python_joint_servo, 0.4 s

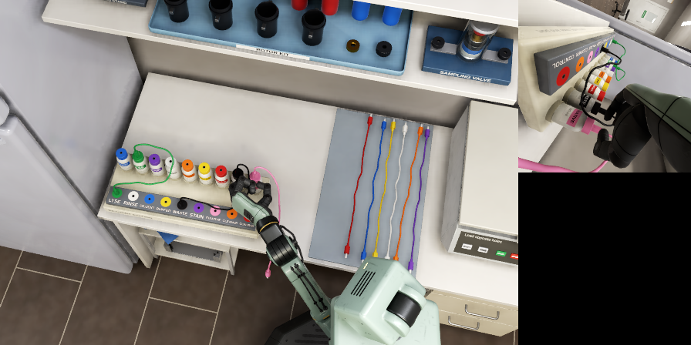R joints -44 -6 133 -19 -48 -64, 522 295 908, 96 -13 -24, 15 99 4, 10, tips 22 36 128, 24 77 131, 8 53 89, -13 48 80. Torso joints 497. Base. Camera -177 210 2530, 41 4 -91, 6 -100 -2
arm.servo_j([-0.770, -0.109, 2.319, -0.335, -0.837, -1.119])
arm.gripper.move(0.010)
arm.move_thumb(0.022, 0.036, 0.128)
arm.move_index(0.024, 0.077, 0.131)
arm.move_middle(0.008, 0.053, 0.089)
arm.move_ring(-0.013, 0.048, 0.080)
torso.move(0.497)
base.move(0.000, 0.000, 0.000)

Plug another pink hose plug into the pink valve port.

arm.servo_j([-0.786, -0.114, 2.328, -0.355, -0.845, -1.105])
arm.move_thumb(0.023, 0.035, 0.129)
arm.move_middle(0.008, 0.053, 0.090)
arm.move_ring(-0.013, 0.049, 0.079)
